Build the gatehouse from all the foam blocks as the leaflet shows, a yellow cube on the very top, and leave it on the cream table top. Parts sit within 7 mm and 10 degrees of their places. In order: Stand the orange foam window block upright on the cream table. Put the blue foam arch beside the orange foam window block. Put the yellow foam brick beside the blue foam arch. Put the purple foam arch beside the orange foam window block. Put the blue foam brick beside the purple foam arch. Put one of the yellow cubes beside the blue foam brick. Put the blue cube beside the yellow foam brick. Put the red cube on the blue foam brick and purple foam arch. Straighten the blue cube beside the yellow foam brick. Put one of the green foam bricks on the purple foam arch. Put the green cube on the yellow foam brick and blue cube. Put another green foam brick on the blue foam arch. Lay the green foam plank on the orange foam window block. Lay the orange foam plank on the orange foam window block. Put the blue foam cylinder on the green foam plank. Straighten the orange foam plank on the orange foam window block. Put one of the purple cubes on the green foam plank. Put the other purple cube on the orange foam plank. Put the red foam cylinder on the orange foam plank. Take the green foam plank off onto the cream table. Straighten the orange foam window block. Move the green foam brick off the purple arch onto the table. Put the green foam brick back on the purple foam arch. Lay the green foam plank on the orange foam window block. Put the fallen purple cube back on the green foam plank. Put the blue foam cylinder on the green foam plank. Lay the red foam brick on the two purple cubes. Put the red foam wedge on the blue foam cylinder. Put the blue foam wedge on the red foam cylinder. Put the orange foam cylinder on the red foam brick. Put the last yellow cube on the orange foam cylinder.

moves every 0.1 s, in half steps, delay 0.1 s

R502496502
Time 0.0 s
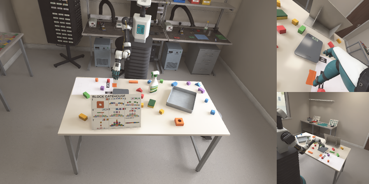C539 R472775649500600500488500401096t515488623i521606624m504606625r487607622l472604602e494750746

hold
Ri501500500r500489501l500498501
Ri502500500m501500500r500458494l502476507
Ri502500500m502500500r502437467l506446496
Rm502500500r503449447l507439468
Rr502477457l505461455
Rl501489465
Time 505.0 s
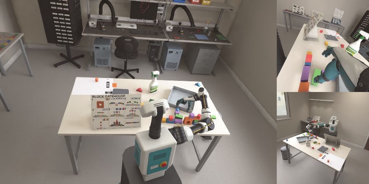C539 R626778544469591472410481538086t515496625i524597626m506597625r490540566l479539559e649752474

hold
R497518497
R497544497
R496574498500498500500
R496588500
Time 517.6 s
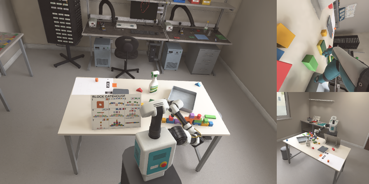C539 R592797567520576562405500531080t515499625i524594626m506595626r490540566l479539559e637784463

Ri500489500m500489500
Rt500511500i500490500m500489500
Rt500501500i499500500m500499500
Rt500506500i500498500m500497499r500500498l500500499
Rt500503500i500496500m500496500r499500500l500500501
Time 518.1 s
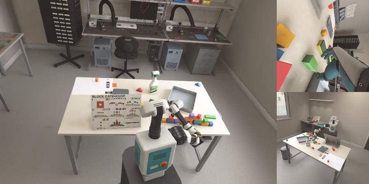C539 R592797567520576562405500531058t515511625i523584626m506584625r490540565l478539559e637784463

Ri500497500
Rt500499500i500501500m501500500r500500501
Rt500505499i500499499m500498499l501500499
R498500499t500499500i500500499m500499500l501500500
R501518503500502500500t500504500i500498500m500497500r500500499l500500499
R502538505497502501500t500499500i500498500m501500500r499500500l500499500
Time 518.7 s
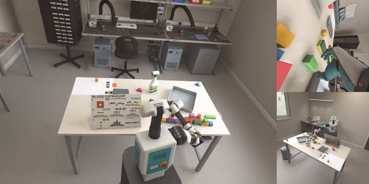C539 R593799567520576561405500532050t515515624i523581625m506579625r490540566l479539559e636785463

R502550505497502501500m500501500r500500501
R501546503500502500500i500499500m500501500r500500501
R498538499
R499526497l500501500
R499512497
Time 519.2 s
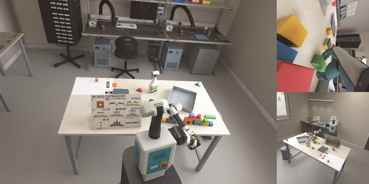C539 R593809568521577561405500533051t515514624i523580625m506580625r490540567l479539559e631790461

hold
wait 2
Rt500505500i500495500m500495500
hold
Rt500505500i500495500m500495500
Rt500504500i500495500m500495500
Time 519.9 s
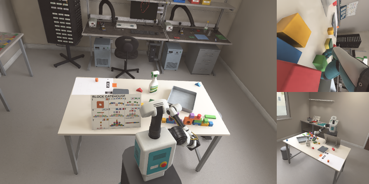C539 R593809568521577561405500533042t515518624i523575625m506575625r490540567l478539560e631791460

Rt500504500i500495500m500495500
Ri500495500m500495500
Rt500504500i500495500m500495500
Rt500504500i500495500m500495500
Rt499500500i501500500m500499500
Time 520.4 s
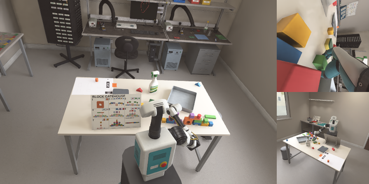C539 R593809568521577561405500533033t515521625i523569625m506569626r490540567l478539560e631791460

Rt500505499i500499499m500498499r500500499
Rt500510498i500497499m500497498r500500497l501500498
Rt501513497i499495499m500495498
R498488499r500500497l501500497
R499472497i499494499m500493498r500500497
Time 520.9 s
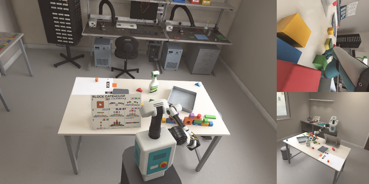C539 R593809568521577561405500533031t515523624i524569625m507569625r490540564l479539557e631791460

R499452497500504500500t501511498r500500497l501500498
R500440496500512500500r500500497l500500498
R501436492500522500500
R504438484500532500500m499494498r500500497l500500498
R510442476500540500500
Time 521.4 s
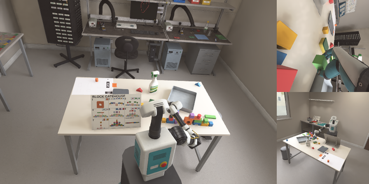C539 R594798567526577558409500541031t515523624i523568625m507568625r490540560l479540555e632789463

R518448468500544500500r500501497l500501498
R524458463501544498500
R529470456501544498500
R531482452501544498500r500501499l500501499
R532488450498544499500
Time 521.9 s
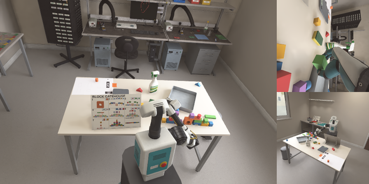C539 R600788557546577544431499573031t515523624i523568625m506568625r490541557l478541552e629791462

R534492451498542499500
R534496449498544499500r499501499l500501499
R534498449501544498500
R534498449501544498500
R534496449499544497500
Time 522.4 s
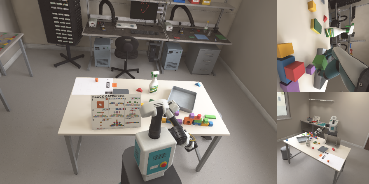C539 R608788547558577527458499591031t515523624i523568625m506568625r490542556l478542551e625796458

R536498450498544499500
R535496452498542499500
R535498454498540499500
R528496460499536497500
R523496466499530497500
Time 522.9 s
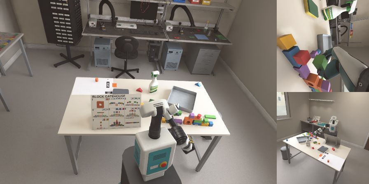C539 R618788534564577504494500600031t515523624i523568625m506568625r490542556l478542551e622799457

R514496478500520500500
R507496488500510500500
hold
hold
hold
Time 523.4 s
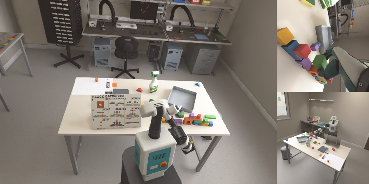C539 R620788531564577498503500600031t515523624i523568625m506568625r490542556l478542551e622799457

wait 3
R498498499
hold
hold
R496496498
hold
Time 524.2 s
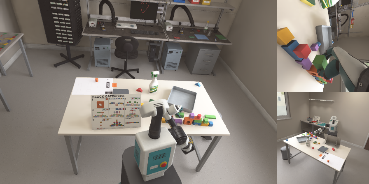C539 R620788531564577498503500600031t515523624i523568625m506568625r490542556l478542551e622799457

hold
R501516498
R504534500
R507544499499500502500
R504540500
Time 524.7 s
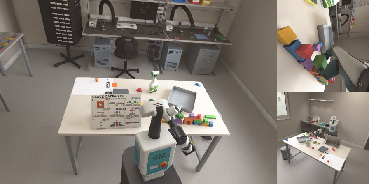C539 R621794531564577498503500600031t515523624i523568625m506568625r490542556l478542551e624799453

R503534499501498503500
R499526497
R499518497
R498512499
R498506499
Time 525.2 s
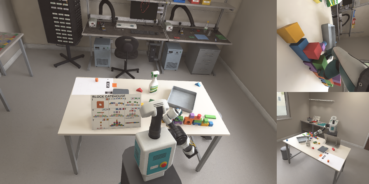C539 R622800531563578499502500600031t515523624i523568625m506568625r490542556l478542551e626799448

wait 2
Rt500509498i500496499m500496499r500501500
Rt500503500i500499500m500499500
Rt500499500i500501500m500501500r500499500
Rt500497500i500503500m500503500r500499500
Rt500495500i500505500m500505500
Rt500490500i500510500m500511500r500499504l501498503
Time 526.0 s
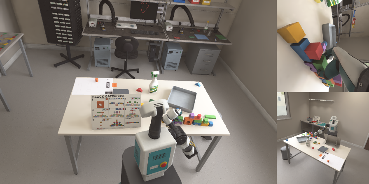C539 R622801531563578499502500600039t515518624i524573625m506573625r490542556l478542551e626800448

Rt500494500m500508500l501497505
Rr500499507l500499503
Rl500499505
Rr500499503
R498494499r500500502l501499504
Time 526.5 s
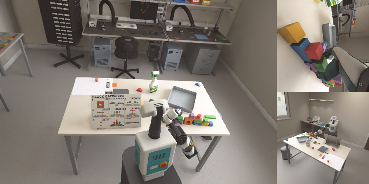C539 R622801531563578499502500600051t515513624i523580625m506579625r490540564l478539558e626799448

R498480499r500500502
R497462501
R505442513495496502500r500500501
R515432532491492505500r500500501
R531442561483486508500
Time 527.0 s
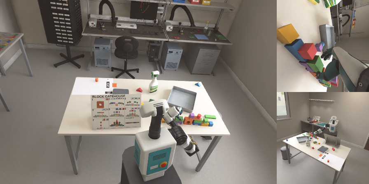C539 R623792534562578498499503600051t515513624i523580625m506579625r490540566l479539559e633792455

R542462585478484510500
R552476602477482514500
R555480610478480517500
R563486609487482521500
R569492605499488528500
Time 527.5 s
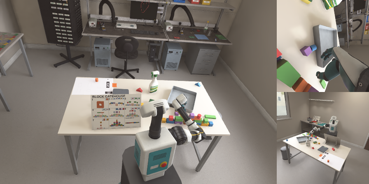C539 R635786557553584492484519597051t515513624i523580625m506580625r490540566l479539559e639775471

R579500596508494532500
R586508590512496533500
R587516582513498531500
R585522575514498530500
R576524562512498527500
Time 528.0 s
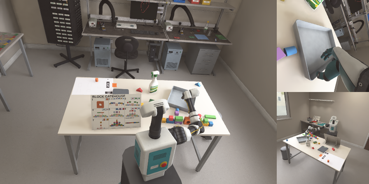C539 R657790580527596500477507597051t515514624i523580625m506580625r490540566l479539559e636767481

R566522550510498524500
R546516535508498517500
R523510516
R505504504
hold
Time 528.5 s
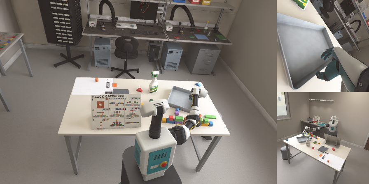C539 R665793586517598504476500597051t515514624i523580625m506580625r490540566l479539559e631761490

hold
R497498497500500500500
hold
B501500496
B503500484
